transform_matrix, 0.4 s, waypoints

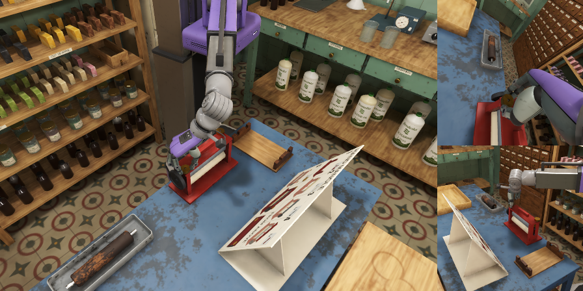R 306 -644 145, 3 2 -100, -68 -73 -4, 21, tips 16 29 121, 25 65 123, 6 66 122, -8 28 65, -17 31 56. Base. Camera 689 -1092 852, -35 60 -72, 85 53 2
matrix: 0.734 -0.678 0.034 0.306 -0.679 -0.734 0.021 -0.644 0.011 -0.039 -0.999 0.145; gripper: 0.021; thumb: 0.016 0.029 0.121; index: 0.025 0.065 0.123; middle: 0.006 0.066 0.122; ring: -0.008 0.028 0.065; little: -0.017 0.031 0.056
base: 0.000 0.000 0.000

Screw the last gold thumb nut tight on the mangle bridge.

matrix: -0.072 -0.997 0.034 0.305 -0.997 0.072 -0.002 -0.644 0.000 -0.034 -0.999 0.146; gripper: 0.006; thumb: 0.018 0.053 0.111; index: 0.022 0.050 0.119; middle: 0.006 0.054 0.118; ring: -0.008 0.028 0.064; little: -0.016 0.031 0.057
